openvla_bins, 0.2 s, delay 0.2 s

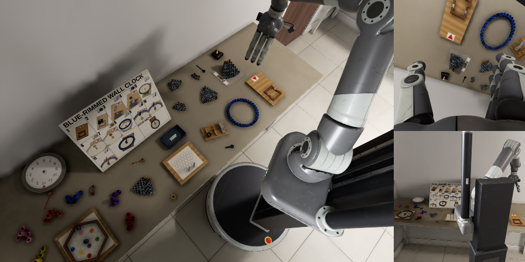R 306 -407 1073, -8 42 90, -48 78 -41, 152, tips 0 -92 176, 30 90 178, 0 90 178, -30 90 178. Base. Camera 1049, 8 -43 -90

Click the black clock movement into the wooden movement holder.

128 128 128 128 128 128 255 128 128 128 128 128 128 128 128 128 128 128 128 159 127 110
